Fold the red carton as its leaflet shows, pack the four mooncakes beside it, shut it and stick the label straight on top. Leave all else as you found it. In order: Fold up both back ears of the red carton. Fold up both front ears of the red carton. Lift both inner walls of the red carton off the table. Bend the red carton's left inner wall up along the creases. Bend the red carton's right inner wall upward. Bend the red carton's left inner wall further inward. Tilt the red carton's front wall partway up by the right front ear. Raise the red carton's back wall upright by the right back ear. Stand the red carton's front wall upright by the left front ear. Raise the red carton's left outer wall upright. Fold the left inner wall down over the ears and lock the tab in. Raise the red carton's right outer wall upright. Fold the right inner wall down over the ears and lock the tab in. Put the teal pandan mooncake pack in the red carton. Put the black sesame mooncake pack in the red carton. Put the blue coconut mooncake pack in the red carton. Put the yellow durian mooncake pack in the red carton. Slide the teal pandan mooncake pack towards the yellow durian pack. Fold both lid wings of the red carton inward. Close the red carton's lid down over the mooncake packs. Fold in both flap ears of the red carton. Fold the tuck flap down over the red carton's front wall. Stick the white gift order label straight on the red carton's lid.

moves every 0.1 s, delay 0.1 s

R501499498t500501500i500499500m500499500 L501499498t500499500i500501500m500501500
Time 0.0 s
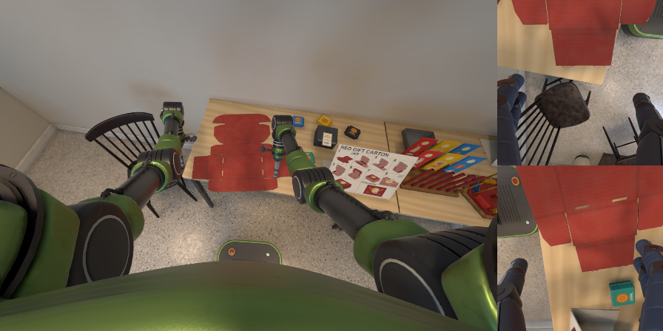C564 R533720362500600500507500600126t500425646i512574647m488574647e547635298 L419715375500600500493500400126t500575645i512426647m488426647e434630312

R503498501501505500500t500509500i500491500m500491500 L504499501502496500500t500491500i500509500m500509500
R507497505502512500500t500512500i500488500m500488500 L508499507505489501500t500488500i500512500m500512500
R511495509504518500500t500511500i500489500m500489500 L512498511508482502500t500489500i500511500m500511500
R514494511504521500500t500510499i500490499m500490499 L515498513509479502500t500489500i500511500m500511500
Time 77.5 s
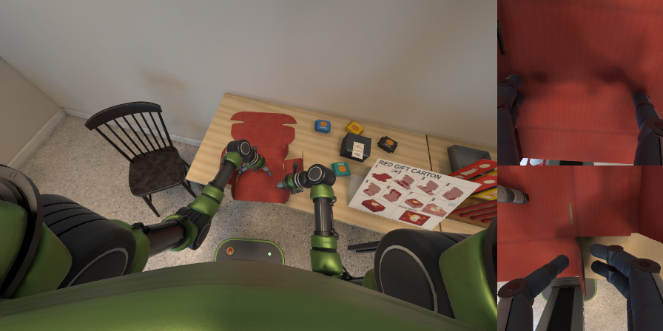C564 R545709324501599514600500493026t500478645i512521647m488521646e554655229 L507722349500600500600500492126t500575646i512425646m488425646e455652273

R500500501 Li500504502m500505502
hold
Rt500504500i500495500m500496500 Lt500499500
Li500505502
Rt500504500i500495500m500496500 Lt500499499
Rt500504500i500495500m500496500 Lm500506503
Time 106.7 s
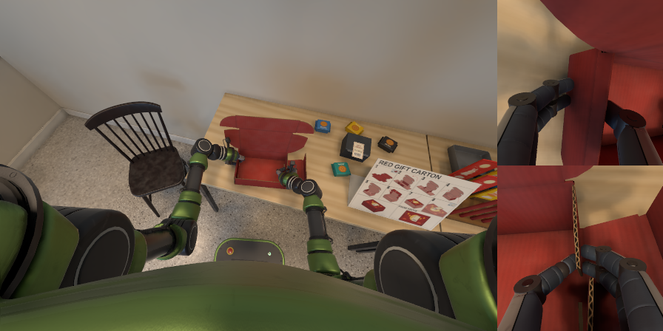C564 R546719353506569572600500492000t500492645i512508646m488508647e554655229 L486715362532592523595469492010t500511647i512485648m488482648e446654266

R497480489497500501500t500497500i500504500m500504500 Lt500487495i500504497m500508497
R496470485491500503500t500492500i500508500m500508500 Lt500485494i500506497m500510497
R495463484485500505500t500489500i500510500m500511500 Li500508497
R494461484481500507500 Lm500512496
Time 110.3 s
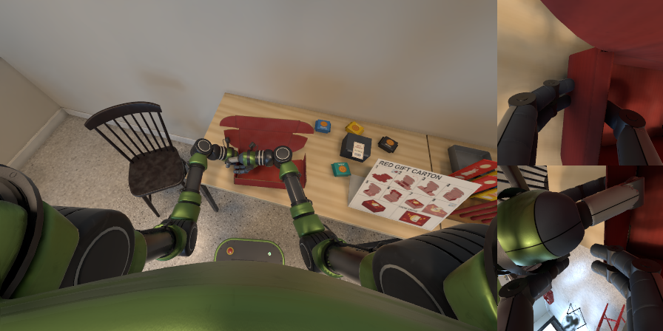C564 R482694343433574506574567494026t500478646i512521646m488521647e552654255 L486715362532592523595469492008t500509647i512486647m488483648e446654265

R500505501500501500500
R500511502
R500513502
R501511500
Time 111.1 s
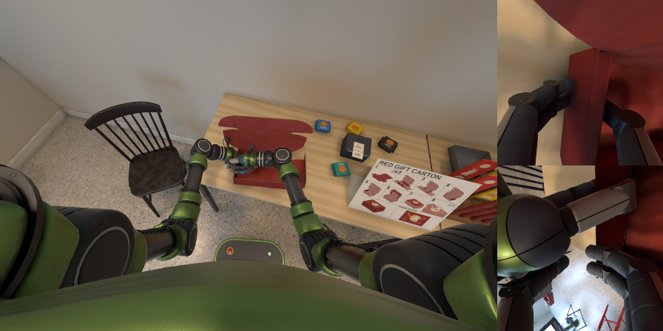C564 R482698344433574506574567493019t500478646i512514644m488514644e552654256 L486715362532592524595469492007t500509647i512485647m488483648e446654265

R501515499i500514505m500514504
R501516499i500517506m500518506
R500515499i500521507m500521507
Ri500525508m500525508
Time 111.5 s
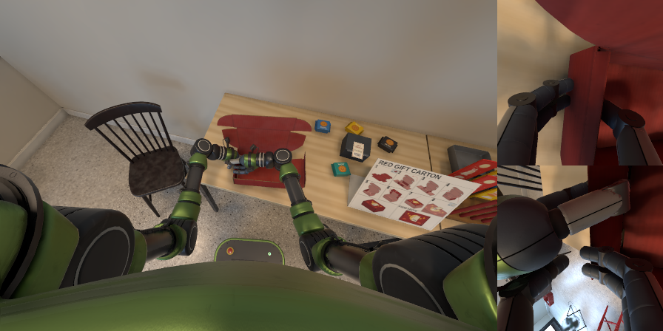C564 R483700345433574507574567494013t500478646i512508642m488508642e552654257 L486715363532592524595469492007t500508646i512485648m488482648e446654266

Ri500529508m500529508
Ri500532508m500532508
Ri500535508m500535508
Ri500538508m500538508
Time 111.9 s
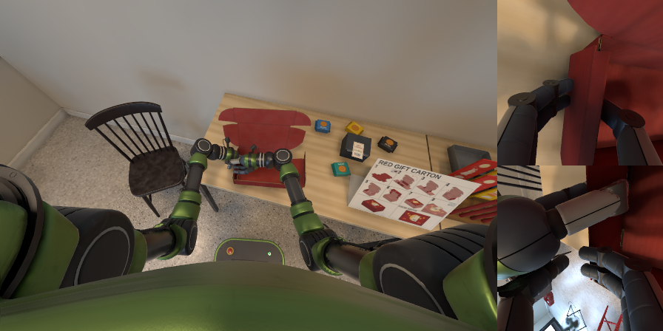C564 R483700345433574507574567494013t500478646i512507642m488508642e552654258 L486715363532592524595469492007t500508646i512485648m488482648e446654267

Ri500540508m500540508
Ri500541508m500541508
Ri500542507m500542507
Ri500543506m500543506
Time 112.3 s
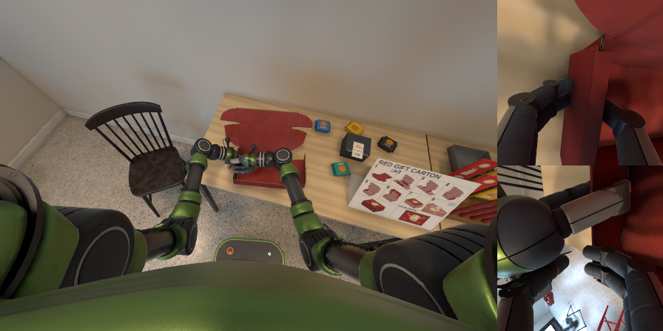C564 R483699345433574507574567494018t500478646i512512644m488512644e551654258 L486715363532592524595470492008t500509647i512485648m488482648e446654267

R499518499i500542504m500542504
R500520499i500542503m500542503
R500521499i500542503m500542503
Ri500543503m500543503
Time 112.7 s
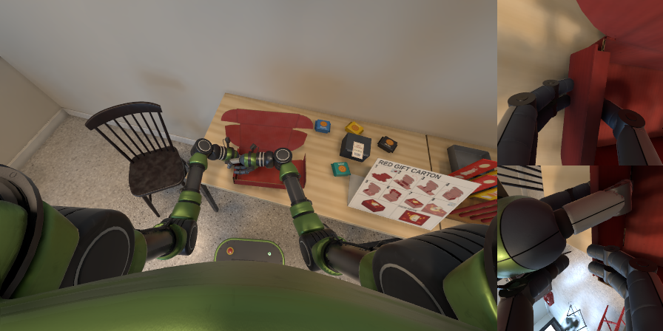C564 R483699345433574507574567494022t500478646i512517646m488517646e552654258 L486715363531592524595470492009t500509647i512485648m488482648e446654267

hold
Ri500544502m500544502
Ri500545502m500545502
Ri500546502
Rm500546502
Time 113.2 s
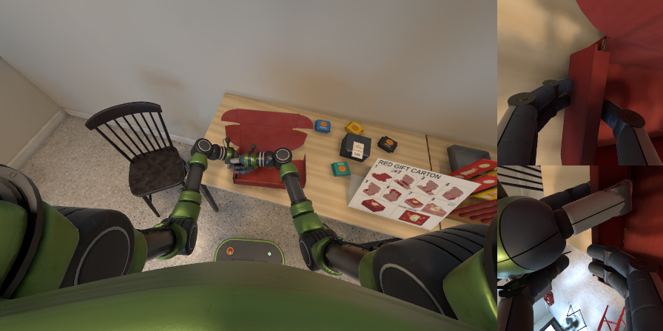C563 R482699345433574507574567494022t500478646i512517646m488517645e552654258 L486715363532592524595470492009t500509647i512485648m488482648e446654267

Ri500546502
Ri500547501m500546501 Lt500493497i500504499m500506499
Rm500547501 Lt500501500i500501500m500501500
Ri500547501 Lt500502500i500499500m500499500
Ri500547501 Lt500503500i500498500m500498500
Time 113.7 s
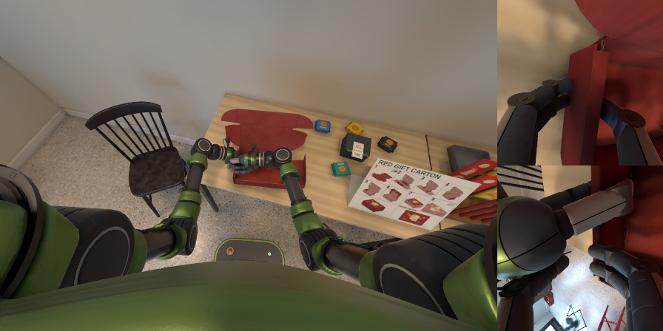C563 R482699345433574507574567494024t500478646i512518645m488518645e552654258 L486715363532592524595469492011t500511648i512484648m488481649e446654267

Rm500546501 Lt500503499i500496499m500497499
Lt500511499i500493499m500493499
Lt500512498i500492499m500493498
Lt500508499i500497500m500497499
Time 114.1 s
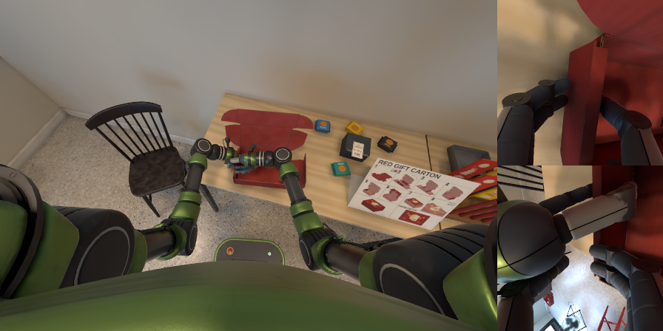C563 R482699346433574507574567494024t500478646i512519646m488519645e552654259 L486714363532592524595469492022t500517647i512479647m488477648e446654267

Li500501499m500502499
Lm500505500
Lt500499500
Li500501500
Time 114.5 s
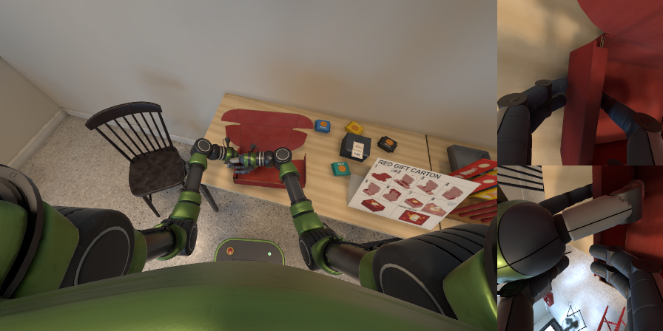C563 R482699346433574507574567494024t500478646i512519646m488519645e552654259 L486714363532592524595469492028t500523646i512478646m488477647e446654267

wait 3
Rm500545501
hold
L500502504
L500503505
hold
hold
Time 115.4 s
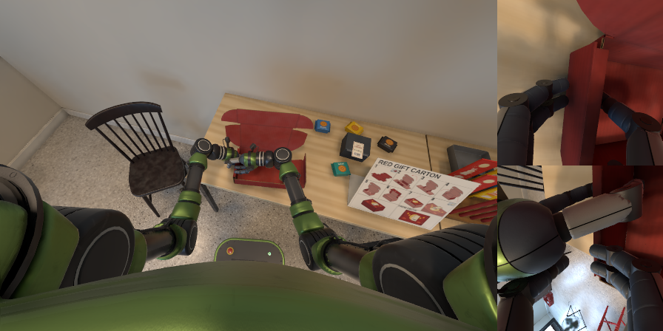C563 R482699346433574507574567494025t500478646i512519646m488519645e552654259 L486714363532592524595469492026t500522646i512479646m488479647e446654268

hold
R500520498
R500517498
R499515498m500544501
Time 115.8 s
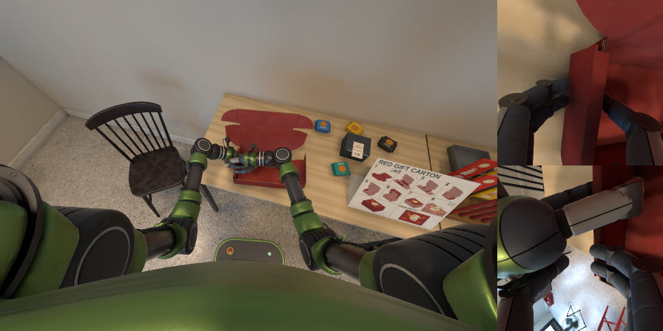C563 R482698346433574507574567494025t500478646i512520646m488520646e552654259 L486715364532592524595469492026t500522646i512479646m488479647e446654268

R499513498
R500511498i500542501m500541501
R500510498m500539501 L501501501
R500509498i500537500m500536501
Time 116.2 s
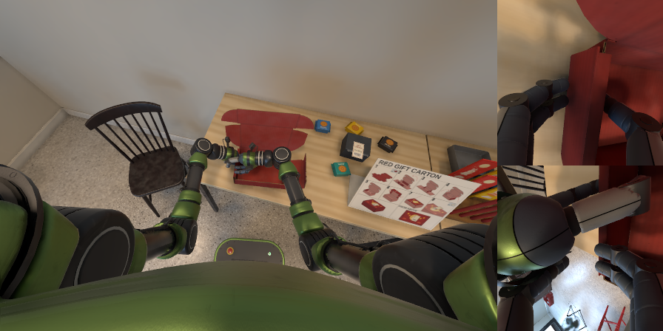C564 R482697345433574507574567494032t500478646i512527647m488527647e552654258 L486715363532592524595469492026t500522646i512479646m488479647e446654267

R500509498499500500500i500534500m500533501
R500512498i500529500m500527501
R501515498i500525500m500523501
R501518498i500522501m500520501
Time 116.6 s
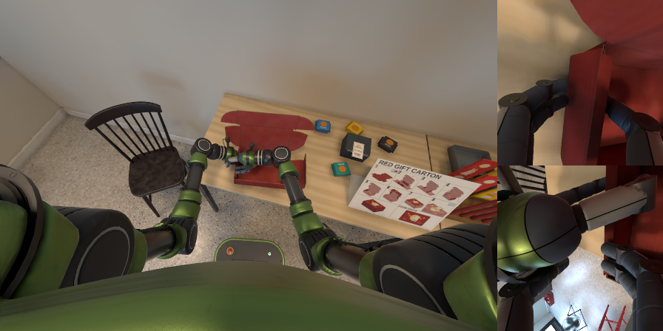C564 R481696345433574506574567493038t500478646i512533648m488533648e551654257 L486715363532592523595469492026t500522646i512479646m488479647e446654267

R501521498i500519501m500518501
R500522498i500518502m500516502
R500523498i500517502m500516502
R501523498i500518503m500517503
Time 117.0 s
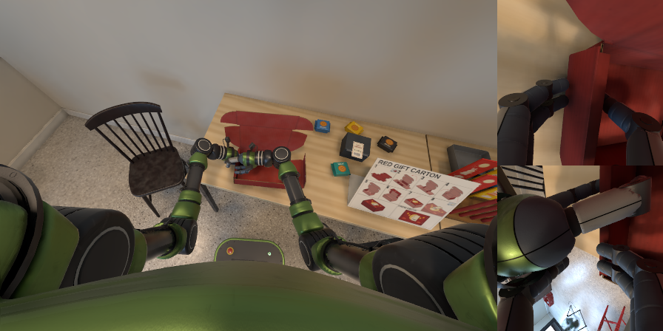C563 R481698346434575507574567493032t500478646i512526648m488526648e551654258 L486715363532592524595469492026t500522646i512479646m488479647e446654268

R503522498i500520503m500519503
R503520498m500521504
Ri500525503
Rm500526504
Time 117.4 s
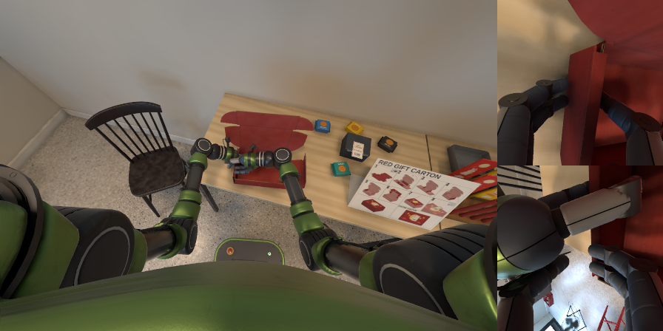C564 R483699345434574507574567493023t500478646i512518646m488518646e551654258 L486715363532592524595469492026t500522646i512479646m488479647e446654268

Ri500528504
Ri500529504m500528504
Ri500530504m500529504
Ri500531504m500530504
Rt500497500i500535503m500534503
R499513498t500489500i500545499m500544500
R499510498t500481500i500554496m500553497
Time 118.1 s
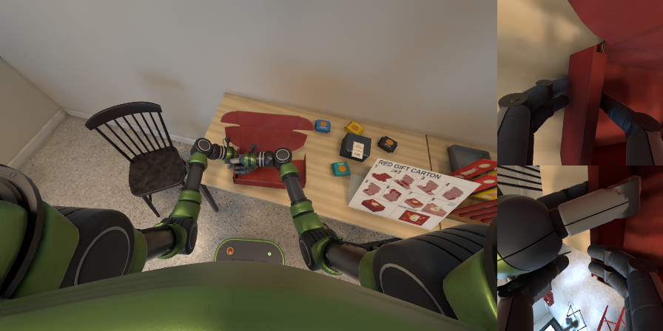C564 R483699345433574507574567494024t500477646i512518646m488518646e551654258 L486715363532592524595469492026t500522646i512479646m488479647e446654268

R499507498t500475500i500566490m500565491
R500507498t500473499i500567487m500570486 L500500501
R504507498t500475499i500571481m500570482 L500498501
R510506497t500481499i500564482 L500494501
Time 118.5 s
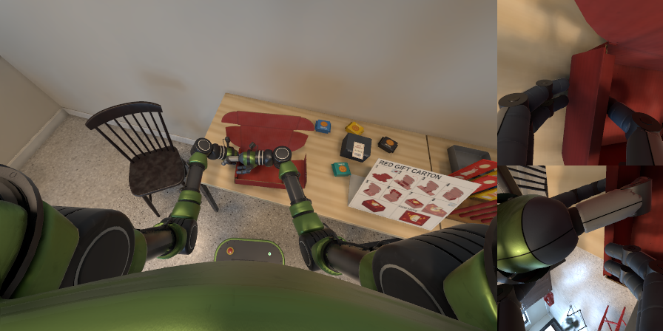C564 R482696346433574507574567494072t500452646i512542645m488539645e552654258 L486714364532592523595469492026t500522646i512479646m488479647e447654268

R521499496t500484499i500521494 L501483501
R530482496t500493500i500482509m500508499 L500470501
R538475494t500499500i500474511m500480509 L499460499
R540475493501500499500i500477509m500475511 L500460497500501501500
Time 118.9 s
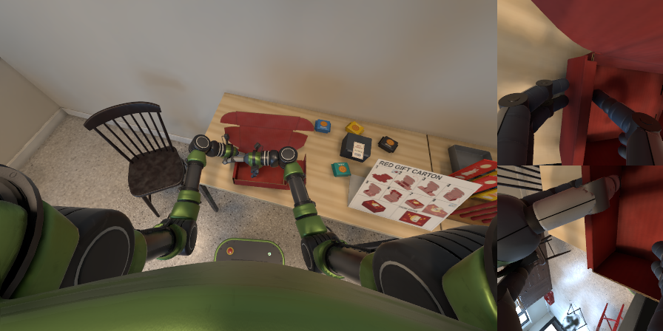C564 R488695343433574506574567493126t500433645i512581640m488588637e552654254 L485708362532592523595469492026t500522646i512479646m488479647e445654265

R543479497501501496500t500502500i500487504m500480508 L506467492497501503500
R545484500500501492500 L515477487495502506500
R549489503500501488500m500495501 L527488479492502510500
R552493504501501484500 L535496472490502513500
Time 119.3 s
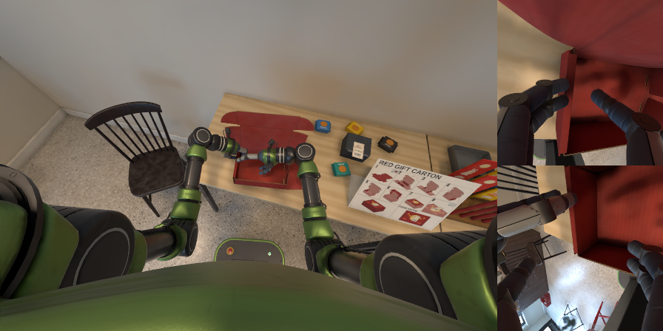C564 R504688343438578507577563493112t500436645i512564646m488565646e555655251 L488697361528594520596473491026t500522646i512479646m488479647e447654265

R554495505501502482500 L540501466488502514500
R553496505501502481500 L540504465488503514500
R550498506501502481500 L535510469489503512500
R546500509502502481500 L527519474491502510500
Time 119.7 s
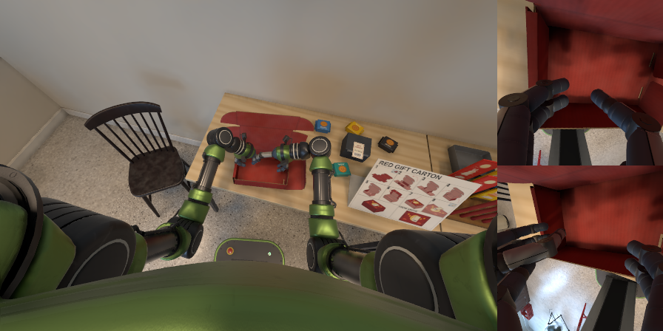C564 R522687343455589509588546493111t500435645i512563646m488563646e556655252 L501698350512599506599488492026t500522646i512479646m488479647e449654265

R541503515502503480500 L517532479495502506500
R537504519502505481500t500503501 L507543484
R535502520501507483500 L500549486t500499499
R536498520502509487500t500510502 L494549486t500497499
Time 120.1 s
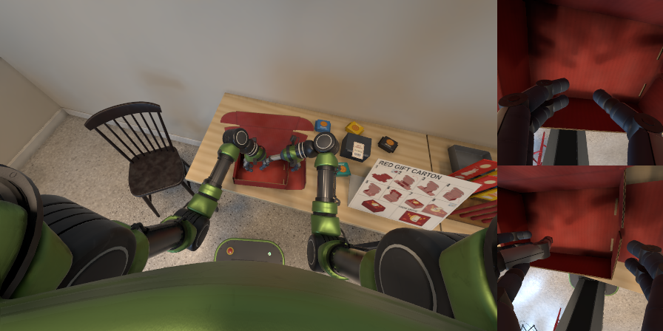C564 R535690344476597509597524498119t500427643i512563646m488563646e556655253 L508705347505600495600495495029t500525646i512479646m488479647e454652271

R537495517502510493500t500513503 L494542484t500496499
R533502502t500504501 L498524496
R532502497t500499500 L500515499t500499500
R533501497500502502500 L500511500t500500501
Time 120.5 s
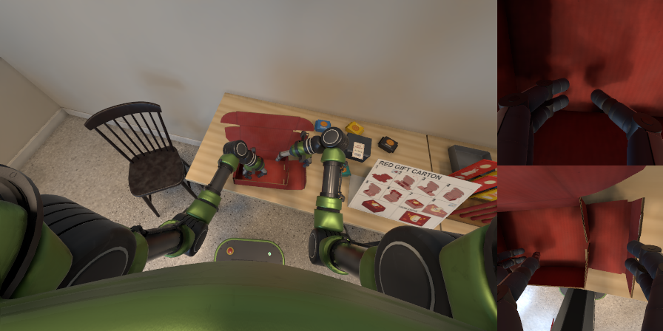C564 R548690349486598512598515492108t500438646i512563646m488563646e558654257 L507718344505600498599495491026t500522645i512479646m488479647e453653267

R533501497 L500510500
R531500497500500502500 L499509500
R522500497 L499508500
hold
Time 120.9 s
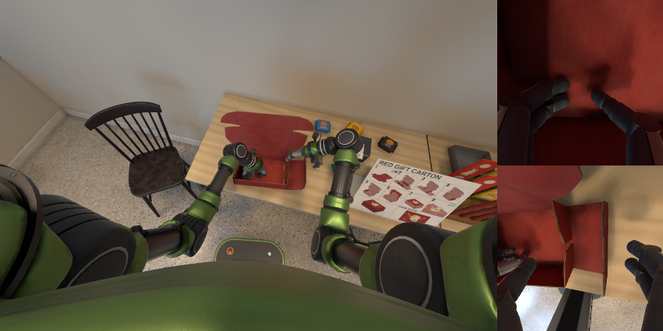C564 R559690348484598512598518491110t500436646i512563646m488563646e560654258 L506721344505600500599495491025t500522646i512480646m488480646e452653268

Lm500498501
hold
Li500498502m500497502
Lt500500499
hold
Lm500496502
R499500501 Li500497503m500496503
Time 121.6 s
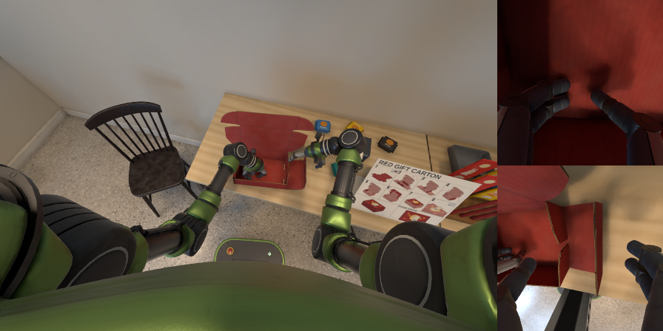C564 R561690348484598512598518491110t500436646i512563646m488563646e561654260 L506721345505600500599495491024t500522645i512480646m488481645e453653268

hold
Lm500495503
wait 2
R498517498499501500500 Li500497502
R496535497498501500500 Lm500494502
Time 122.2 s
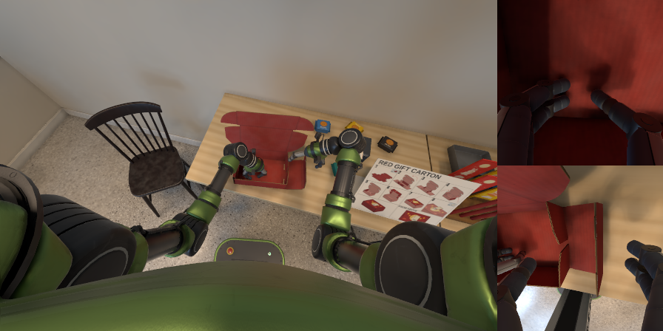C564 R561690349484598512598518491110t500436646i512563646m488563646e561654260 L507721345505600500599495491024t500522645i512480646m488480646e453653268

R494549496497501501500 Li500496502
R494549498496500502500
R493546500495500503500 Lm500494503
R492540501495499505500
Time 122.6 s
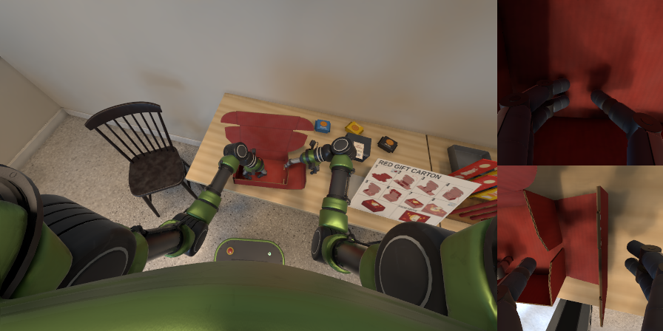C564 R559706348482598508598519489110t500436646i512563646m488563646e560654259 L507721345505600500599495491025t500522645i512479646m488480646e453653268

R489529501497499506500 Lm500494503
R486515501500500508500
R484500502503501509500 Lm500493503
R485490502505502509500
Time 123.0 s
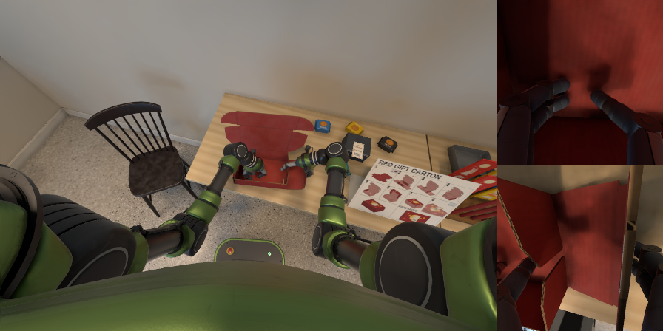C564 R555715348475597505596526489110t500436646i512563646m488563646e561653262 L507721345505600500599495491025t500522645i512479646m488480646e453653268

R488481502506502509500
R491477502506502510500
R491476502507502511500 Li500496502
R489478503507502512500 Lm500492502
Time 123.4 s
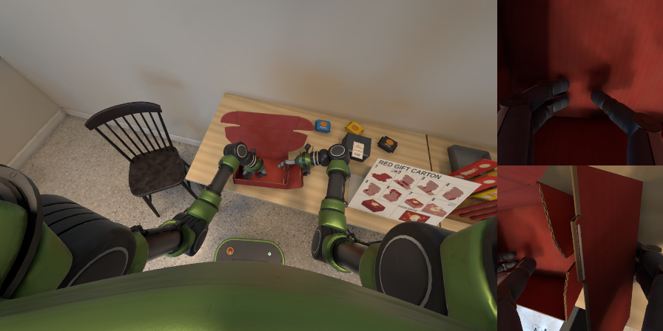C564 R550709349464593512592537489110t500436646i512563646m488563646e560654259 L507721345505600500599495491025t500522645i512479647m488480646e453653268

R487479504508503513500
R485480504508503515500
R483481504509504516500i500499501
R483483504509505518500i500498501 Lm500492503
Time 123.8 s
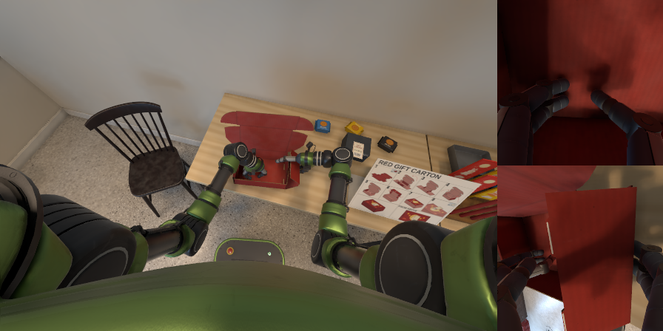C564 R546701350450584521585552490111t500436646i512564646m488564646e560654256 L507721345505600500599495491026t500522645i512479646m488479646e453653268

R483485505509505519500m500498501
R484489505508504520500
R488493504505503514500
Rm500496502
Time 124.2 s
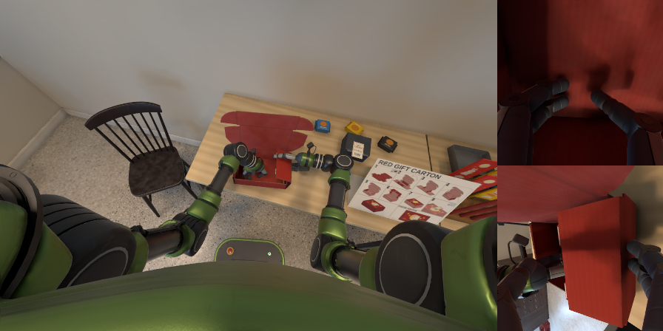C564 R540696352435569532571570492111t500436646i512563647m488566646e559655253 L507721345505600500599495491026t500522645i512479647m488479646e453653268

Rm500495502
Ri500500499
Rm500494501
R499500501i500501500m500494501
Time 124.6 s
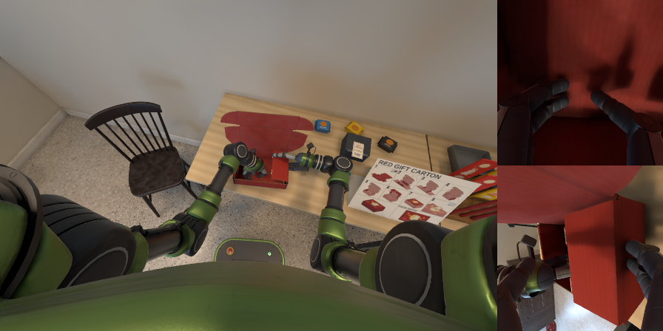C564 R539695352433566534568573492110t500436646i512562647m488565647e559655253 L507721345505600500599495491026t500522645i512479647m488479646e453653268

Rt500508501
Rt500510502
Rt500510502
Rt500510501
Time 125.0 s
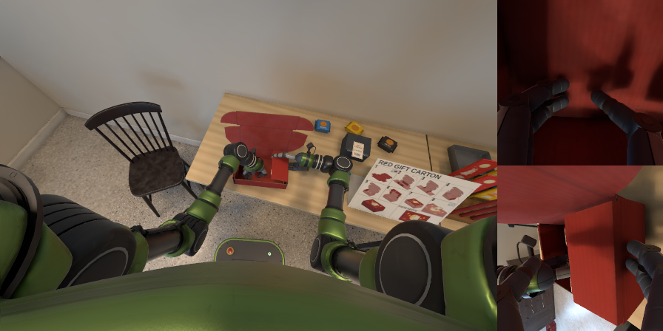C564 R539695352433566534568573492103t500443647i512563647m488564647e559655253 L507721345505600500599495491026t500522645i512479647m488479646e452653268

Rt500510501
Rt500510501
Rt500510500
Rt500510500
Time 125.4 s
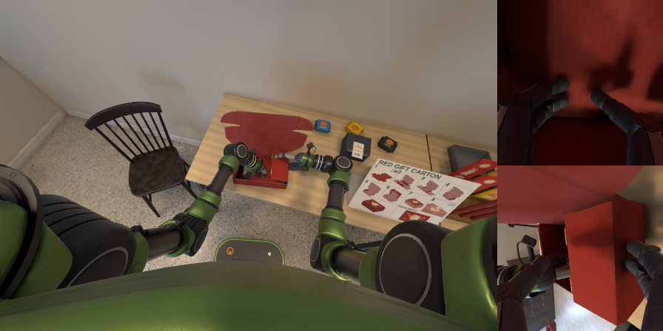C564 R539695352433566534568573492092t500455648i512563647m488564647e559655253 L507721345505600500599495491026t500522645i512479647m488479646e452653268

Rt500510500
Rt500509500
Rt500508500
Rt500508500 Li500497503m500491503
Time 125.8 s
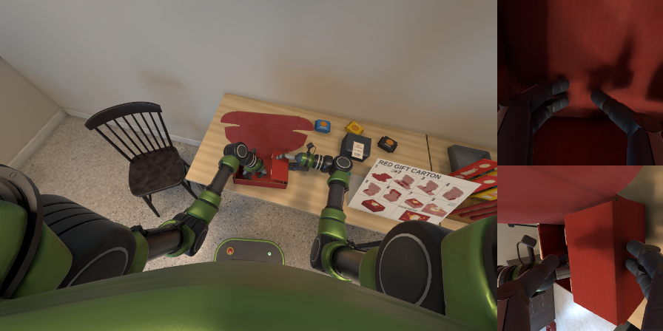C564 R539695352433566534568573492081t500466648i512563647m488564647e559655253 L507721345505600500599495491026t500522645i512479647m488479646e453653268

Rt500507500
Rt500507500
R498501500500500497500t500507499 Li500497502
R495504501499500489500t500507499
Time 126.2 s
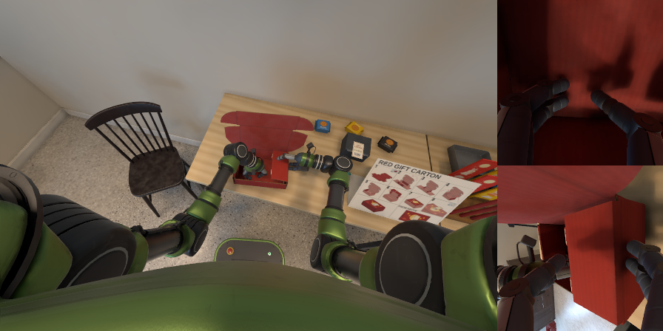C564 R539695352433566534568573492072t500474648i512563647m488564647e559655253 L507720345505600500599495491026t500522645i512479647m488479647e452653268

R492508501498500482500t500507499
R490509502498500477500t500506499
R490510501497500476500t500506499
R490510501497500476500t500506499
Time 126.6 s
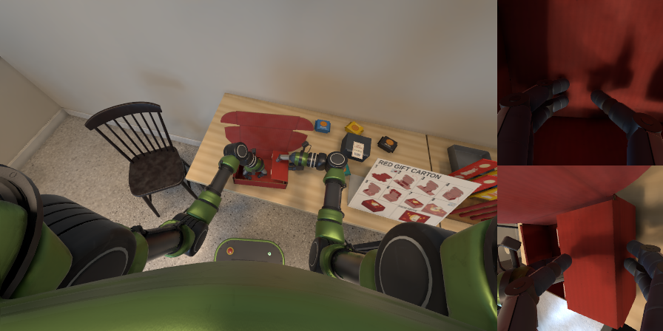C564 R537698353448579532582557491064t500482647i512563647m488561647e557655251 L507720345505600500599495491026t500522645i512479647m488479647e453653268

R491511502497500476500t500506499
R492513503498500476500t500506499
R495516504498500477500t500505499
R499519506498500479500t500505499 Li500498501m500491502
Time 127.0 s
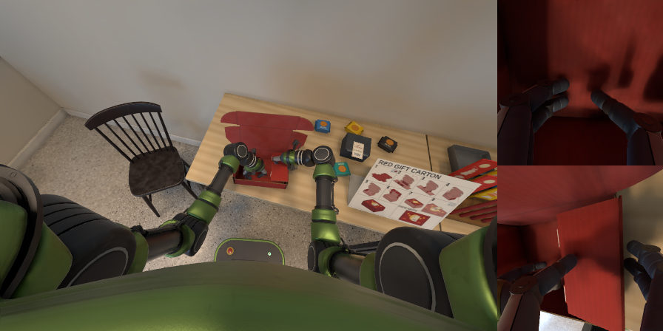C564 R535702353473592529595531489057t500489646i512563647m488561647e556655250 L507720345505600500599495491026t500522645i512479647m488479647e453653268

R503520507498500484500t500505500
R508520508
R512517507500500499500
R515515505501500504500t500499500
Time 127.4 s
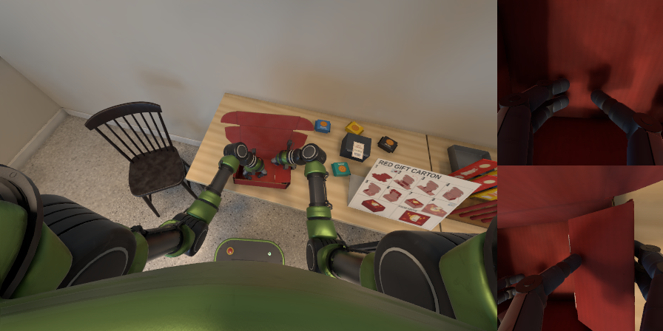C564 R537709355490596527598514489052t500493646i512563647m488560647e555655252 L507721345505600500599495491025t500522645i512479646m488479646e453653268

R516512504501500507500t500498499 Li500497502
R516510504501500509500t500497499
R515507503501500510500t500498499
R515506502501500510500t500501498 Lm500490503
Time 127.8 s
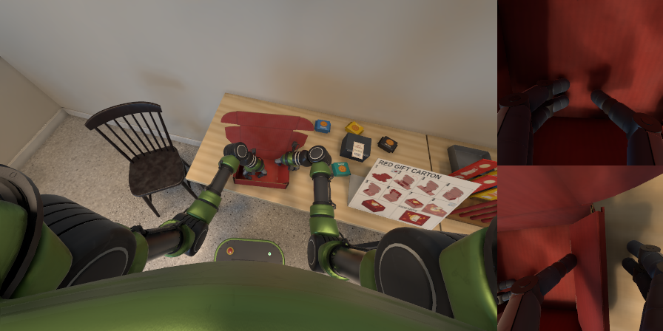C564 R541713357482594528597522489057t500487646i512563647m488560648e557655254 L507721345505600500599495491025t500522645i512479646m488480646e453653268

R512504501501500509500t500506497
Rt500508497
Rt500507499
Rt500505500
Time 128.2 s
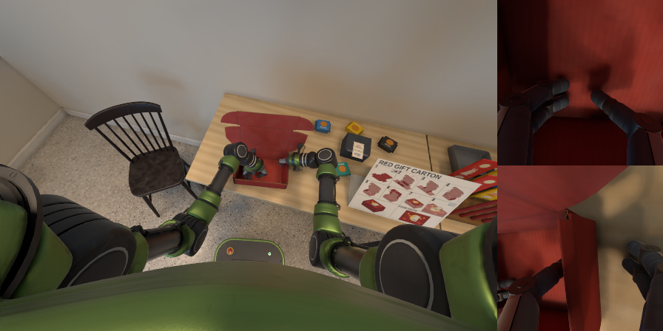C564 R545715357473592529595531490057t500488645i512563647m488560648e558654256 L507721345505600500599495491025t500522645i512479646m488479646e453653268

Li500496502
Rt500504500 Lm500489503
Rt500502499i500493501m500493501
R501499501t500501499
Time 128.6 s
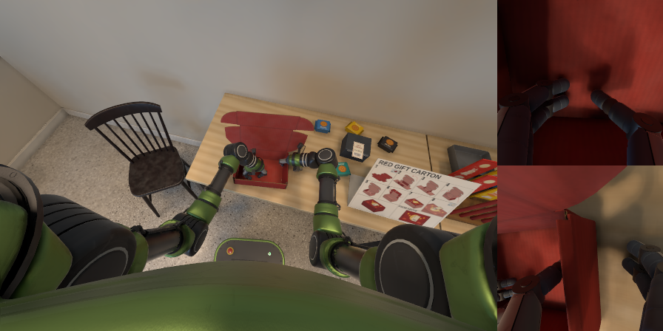C564 R545714357473592529595531490055t500489647i512563647m488560648e558654256 L507721345505600500599495491025t500522645i512479646m488479646e453653268

Rt500502499i500493501m500493501
Rt500504498i500493501m500493501
Rt500507497i500493501m500493501
Rt500509497i500493501m500493501
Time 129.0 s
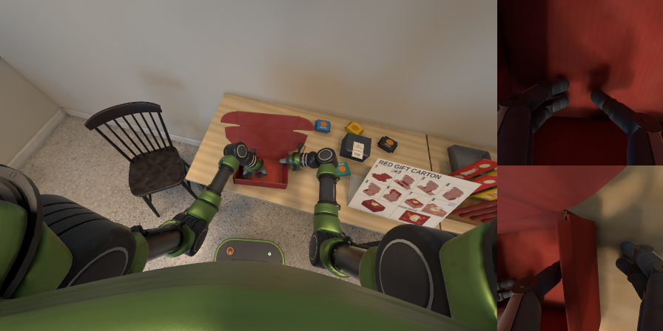C564 R545714357473592529595531490047t500488646i512555648m488551649e558654256 L507721345505600500599495491026t500522645i512479646m488479646e453653268

Rt500509496i500493500m500493500
Ri500493500m500493500
Ri500493500m500493500
Ri500493500m500493500 Lm500489504
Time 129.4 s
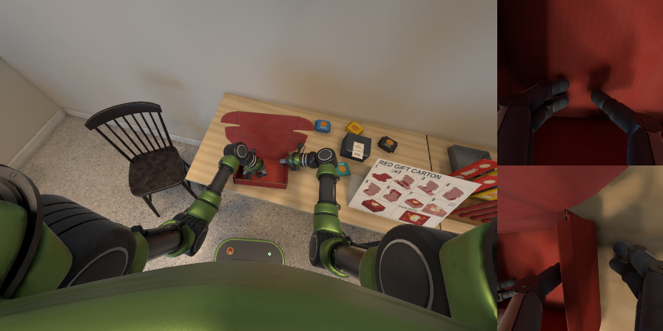C564 R545715357473592529595531490036t500492645i512547648m488543649e558654256 L507721345505600500599495491026t500522645i512479646m488479646e453653268

Rt500504498i500494500m500493499
Rt500503499i500494500m500493499
Rt500501500i500495500m500494500
Rt500500501i500495501 Li500497502
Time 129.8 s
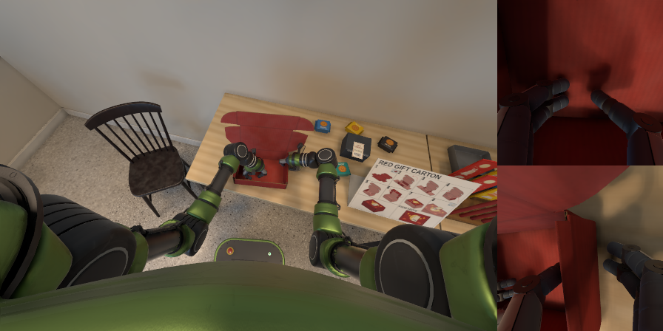C564 R545715357473592529595531490029t500492645i512540649m488535649e558654256 L507721345505600500599495491025t500522645i512479647m488479647e453653268

Rt500500501i500495501m500496501
Ri500495500m500496500
Rt500502499i500494500m500495500 Li500497502
Rt500503498i500494500m500495500
